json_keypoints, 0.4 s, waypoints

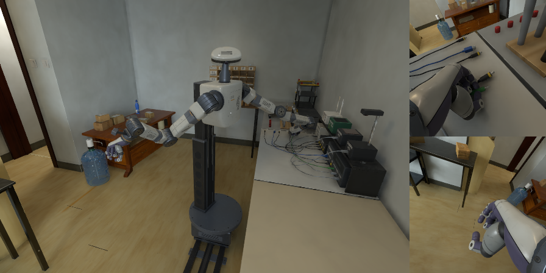R -191 -692 197, 5 -33 -94, -99 -13 0, 11, tips 17 28 106, 17 66 108, 7 43 74, -10 40 66, -21 39 59. L 378 702 -4, -10 38 -92, 97 24 0, 0, tips 17 -37 106, 19 -56 108, 6 -43 71, -10 -40 63, -21 -39 56. Base. Camera 725 -1172 719, -53 75 -39, 82 58 -1
{"right": {"points": [-196.1, -652.9, 310.2, -175.1, -690.4, 197.0, -206.1, -694.5, 197.0], "thumb": [17.3, 28.1, 106.1], "index": [17.3, 65.6, 108.1], "middle": [6.6, 43.2, 73.9], "ring": [-10.3, 40.4, 66.1], "little": [-21.2, 39.3, 59.2]}, "left": {"points": [389.3, 656.8, 106.9, 387.3, 704.5, -3.6, 367.9, 699.7, -3.5], "thumb": [17.1, -37.4, 105.9], "index": [18.9, -56.0, 108.2], "middle": [6.3, -43.5, 70.8], "ring": [-9.8, -39.9, 63.0], "little": [-20.9, -39.2, 56.3]}, "base": [0.0, 0.0, 0.000]}

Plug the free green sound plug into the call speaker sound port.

{"right": {"points": [-195.4, -652.7, 310.5, -174.6, -690.2, 197.3, -206.0, -694.2, 197.3], "thumb": [17.4, 27.7, 106.2], "index": [17.6, 66.1, 108.3], "middle": [6.6, 43.2, 74.0], "ring": [-10.3, 40.5, 65.6], "little": [-20.9, 39.3, 59.1]}, "left": {"points": [389.8, 656.0, 126.5, 388.0, 703.6, 15.9, 368.6, 698.8, 16.0], "thumb": [22.4, -64.9, 83.5], "index": [25.7, -27.4, 83.9], "middle": [6.3, -43.5, 65.8], "ring": [-9.7, -39.9, 59.0], "little": [-20.7, -39.5, 53.5]}, "base": [0.1, -0.2, 0.000]}
